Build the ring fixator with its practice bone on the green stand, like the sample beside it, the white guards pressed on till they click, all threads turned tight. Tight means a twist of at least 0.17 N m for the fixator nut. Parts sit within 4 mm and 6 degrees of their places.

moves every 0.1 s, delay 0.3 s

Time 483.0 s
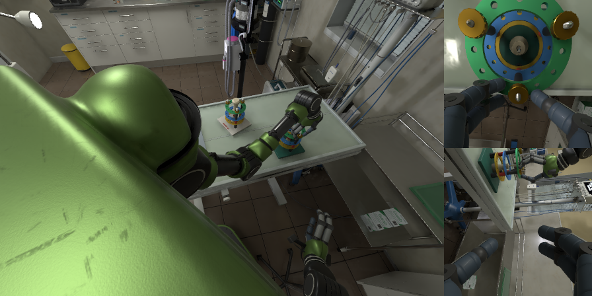C556 R583653274547517587508401515049t500466645i512533646m488533646e519644153 L599660374500600500597500526029t500524645i512477647m488478647e520635320 E552557

Lt500499500i500505500m500506500
Lt500501500i500505500m500501499
Lt500498499i500501500m500503499
Lt500490497i500504498m500507497
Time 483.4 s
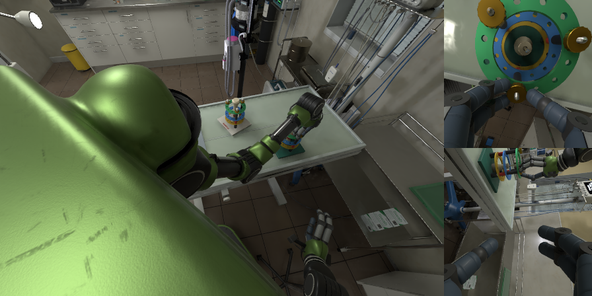C556 R583653274547517587509401515049t500466645i512533646m488533646e519644153 L600660374500600500591500542019t500519646i512483647m488483647e520636317 E552557

Lt500484494i500508496m500511496
L499499500500504500500t500486495
L498499499500523500500
L498499499500545500500
L498499499500561500500t500487495i500510497m500511496
L499499500500567499500t500485494i500512496
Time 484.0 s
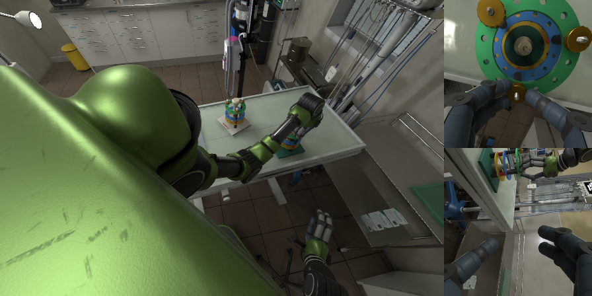C556 R583653274547517587509401515049t500466645i512533646m488533646e519644153 L600660374500600500591500541016t500517645i512484646m488485647e520636317 E552557

L499499501500569499500t500484493i500513495m500509496
L499498501499566499500i500514495m500508497
L499498501499549499500
L500498501499529499500
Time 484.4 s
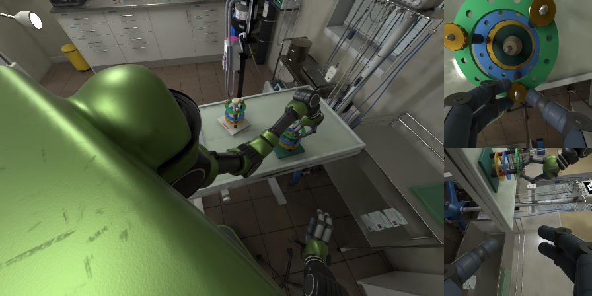C556 R583653274547517587509401515049t500466645i512533646m488533646e519644153 L599661373499600501596501471013t500517645i512484646m488489646e522631325 E552557

hold
L500498501500505500500
Li500516494m500506498
hold
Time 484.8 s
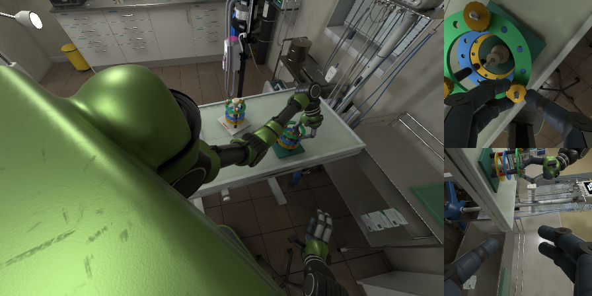C556 R584653274547517587508401515049t500466645i512533646m488533646e519644153 L599661373500600500568500427013t500516645i512484646m488489645e525625329 E552557

hold
Lt500492497i500508497m500503499
Lt500501500i500501500m500500499
Lt500502500i500499500m500498500
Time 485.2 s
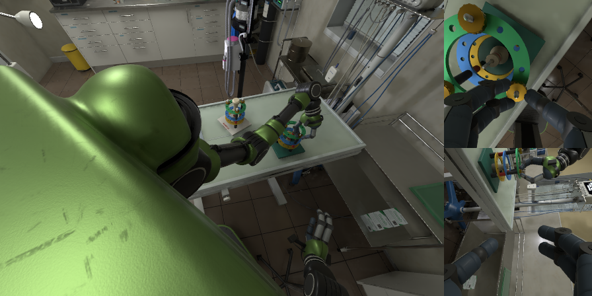C556 R584653274547517587508401515049t500466645i512533646m488533646e519644153 L599660373499600500565500424013t500516644i512483647m488490646e526624330 E552557

Lt500503500i500498500m500497500
Lt500503500i500496500m500496500
L500499501t500506500i500494500m500489500
Lt500507501m500487501
Lt500504501m500488501
Lm500495501
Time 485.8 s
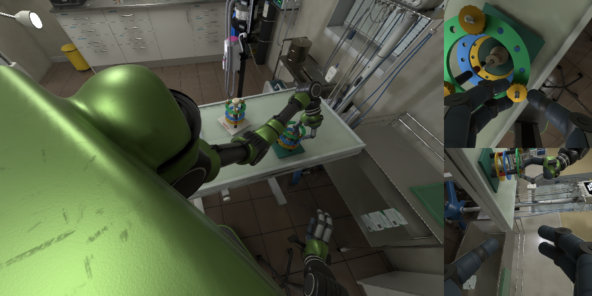C556 R584653274547517587508401515049t500466645i512533646m488533646e519644153 L599660373500600500565500424019t500520645i512481647m488487646e526624330 E552557

Lm500499500
Lm500502500
hold
L499499499500488500500m500501500
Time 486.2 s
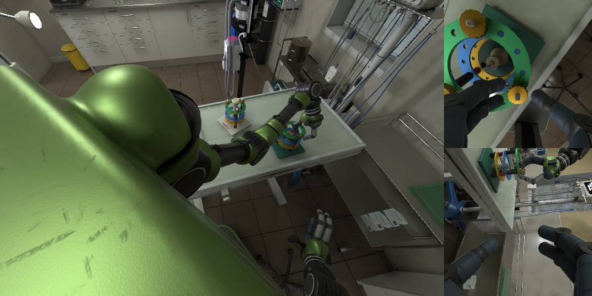C556 R583653273547517587508401515049t500466645i512533646m488533646e519644153 L599660374500600500565500424033t500525646i512476647m488475647e526624330 E552557

L499499500500466500500
L499500499500446500500
L499499499500435500500
L499499498501432499500
L500499499501432499500
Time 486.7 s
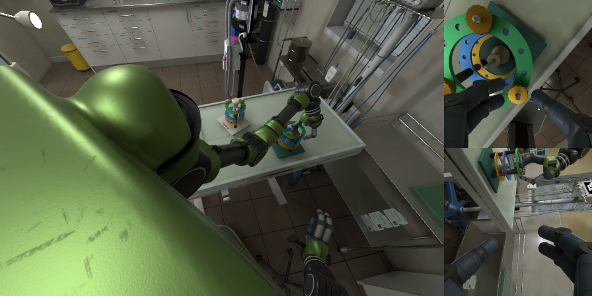C556 R583653273547517587509401515049t500466645i512533646m488533646e519644153 L599660374499600500575501434033t500525646i512476647m488476647e525626328 E552557

L500499499501443499500t500494500i500506500m500505500
L500499499501462499500
L500499499500481500500t500494500m500505500
L500500499500493500500t500494500i500506500m500505500
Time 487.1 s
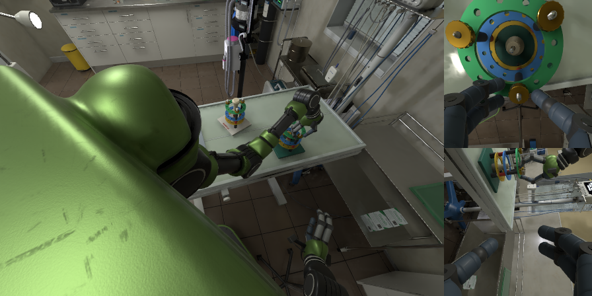C556 R583653274547517587508401515049t500466645i512533646m488533646e519644153 L599661374499600500598501518032t500525646i512476647m488476647e520636319 E552557

Lt500499500i500506500m500505500
Li500506500m500505500
L498499499i500501499m500505500
Lt500498499i500502499m500501500
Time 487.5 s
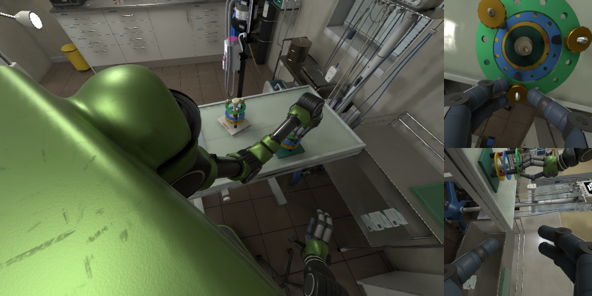C556 R583653274547517587509401515049t500466645i512533646m488533646e519644153 L600660374500600500591500542021t500519646i512482647m488481647e520636317 E552557

Lt500491497i500506498m500504499
Lt500484494i500511496m500508496
L499499499500513500500t500486495
L499499499500535500500
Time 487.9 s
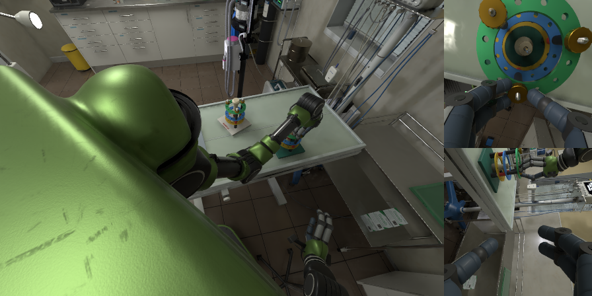C556 R583653274547517587509401515049t500466645i512533646m488533646e519644153 L599660374500600500591500542017t500519646i512485647m488485647e520636317 E552557

L499499499500554500500t500486494i500511496m500509496
L499499499500564500500t500487495i500510497m500508497
L499498500500568500500t500486494i500512496m500508497
L498499500499569499500t500484493i500514494m500508497
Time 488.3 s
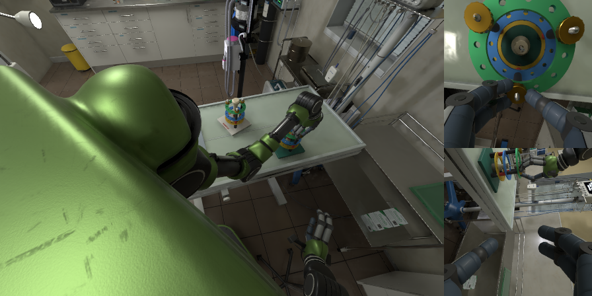C556 R583653274547517587509401515049t500466645i512533646m488533646e519644153 L599661374499600500599501510014t500517645i512486646m488487645e520635320 E552557

L499499502499558499500t500484493i500518493
L500499502499539499500i500519492m500503499
L501498503499520499500t500485494i500521492m500501500
Li500522491m500499500
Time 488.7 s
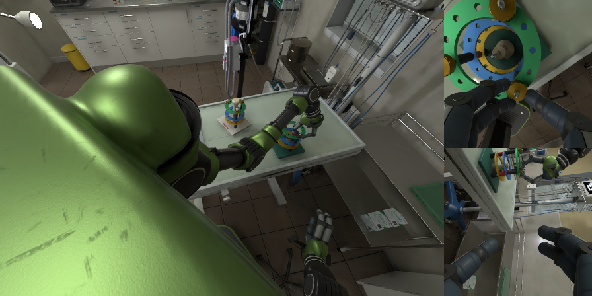C556 R584653274547517587508401515049t500466645i512533646m488533646e519644153 L599661373499600501582501443012t500516644i512482647m488492644e523629326 E552557

L501498503
hold
hold
Lt500492497i500512496
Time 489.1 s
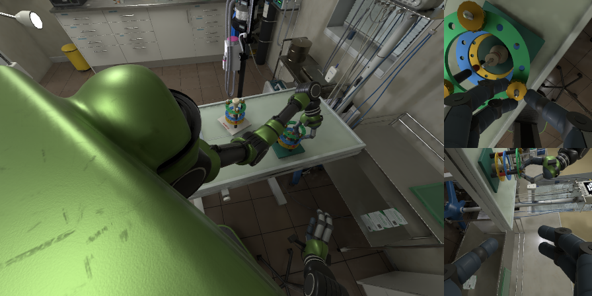C556 R584653274547517587508401515049t500466645i512533646m488533646e520644154 L599661373500600500565500424011t500516644i512481647m488493644e526624330 E552557

Lt500501500i500501500m500501500
Lt500502500i500499500m500499500
Lt500503500i500497500m500497500
Lt500503500i500496500m500495501
Lt500506500i500494499m500488501
Lt500507500i500496499m500486501
Li500499499m500485501
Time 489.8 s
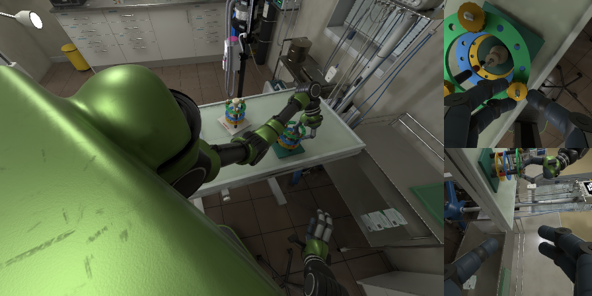C556 R584653274547517587508401515049t500466645i512533646m488533646e520644153 L600660374500600500565500424019t500520645i512479648m488489644e526624330 E552557

Lt500502501m500490502
Lm500497501
Lm500501501
hold
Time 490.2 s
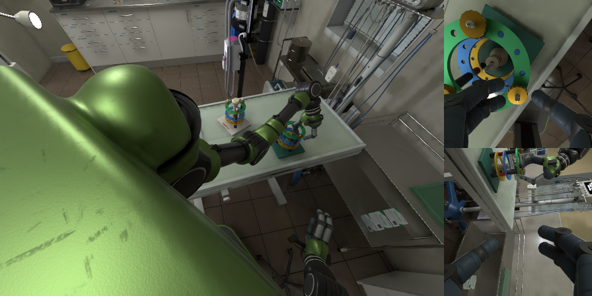C556 R583653273547517587509401515049t500466645i512533646m488533646e519644153 L600660374500600500565500424033t500526645i512475647m488476645e526624330 E552557

L499500499501488500500m500502500
L499500499501466500500
L499499499500446500500
L499499499500435500500
L499499499500433500500
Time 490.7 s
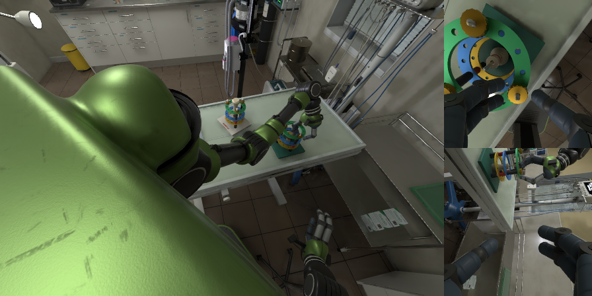C556 R583653273547517587509401515049t500466645i512533646m488533646e519644153 L599660374500600500571500429033t500525646i512476647m488475647e524626328 E552557

L499499499500433500500
L500499499501443499500t500495500i500505500m500505500
L500499499501462499500
L500499499501481499500t500495500i500505500m500505500
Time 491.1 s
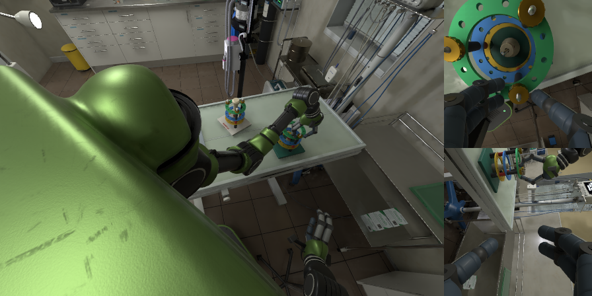C556 R583653273547517587508401515049t500466645i512533646m488533646e519644153 L599660374499600500599501488033t500525646i512476647m488476647e521633323 E552557

Lt500495500i500505500m500505500
Lt500495500i500505500m500505500
Lt500499500i500505500m500505500
Lt500501500i500505500m500505500
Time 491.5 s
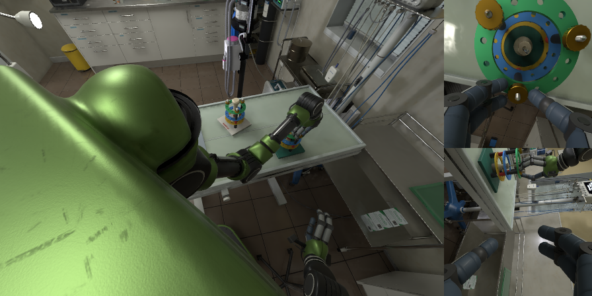C556 R583653274547517587509401515049t500466645i512533646m488533646e519644153 L599660374500600500591500541023t500521646i512480647m488481647e520636317 E552557

Li500503500m500500499
Lt500491497i500504498m500504498
Lt500484494i500508497m500508497
L500500499500512500500t500479492i500512495m500512496
L499499499500534500500i500512495
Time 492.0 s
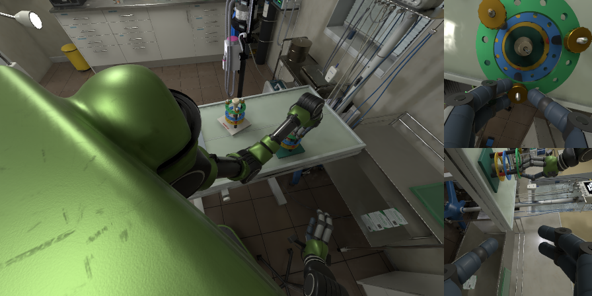C556 R583653274547517587508401515049t500466645i512533646m488533646e519644153 L599660374500600500591500541018t500520646i512485647m488485646e520636317 E552557

L499499499500554500500t500483493i500513495m500513495
L498499499500565500500
L498499500500568500500m500510496
L498499501499569500500i500514494m500508497
